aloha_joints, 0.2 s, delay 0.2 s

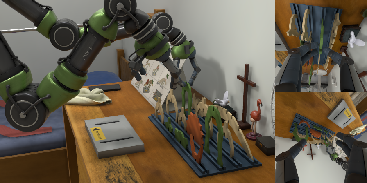R joints 20 16 127 7 -105 -137, 537 -297 292, 22 46 -86, -68 70 20, 80, tips 0 -49 145, 12 48 147, -12 48 147. L joints -10 42 58 6 -58 -165, 767 46 154, 0 -28 -96, 100 0 0, 12, tips 0 14 144, 12 -15 146, -12 -15 146. Torso joints 789. Base. Camera 226 -1241 593, 25 91 -32, 96 -28 -4
[-0.181, 0.731, 1.017, 0.113, -1.009, -2.885, 0.10, 0.000, 0.014, 0.144, 0.012, -0.015, 0.146, -0.012, -0.015, 0.146, 0.349, 0.277, 2.210, 0.120, -1.827, -2.388, 0.63, 0.000, -0.049, 0.145, 0.012, 0.048, 0.147, -0.012, 0.048, 0.147, 0.789, 0.000, 0.000, 0.000]

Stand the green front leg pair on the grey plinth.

[-0.181, 0.726, 0.979, 0.115, -0.965, -2.890, 0.07, 0.000, 0.014, 0.144, 0.012, -0.014, 0.146, -0.012, -0.014, 0.146, 0.349, 0.277, 2.210, 0.120, -1.827, -2.388, 0.64, 0.000, -0.049, 0.146, 0.012, 0.048, 0.147, -0.012, 0.048, 0.147, 0.789, 0.000, 0.000, 0.000]
